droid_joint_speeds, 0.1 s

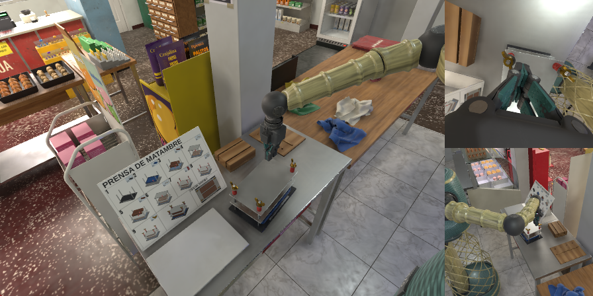R joints 98 51 67 110 90 73 -36, 696 -241 1038, -1 0 -100, -100 -6 1, 0. Torso joints 825. Base. Camera 275 301 1722, 59 -43 -69, -65 -76 -8

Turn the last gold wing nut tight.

[-0.07, -0.29, 0.06, -0.56, 0.15, 0.00, -0.29, 1.00, 0.003, -0.001, 0.000, -0.01]
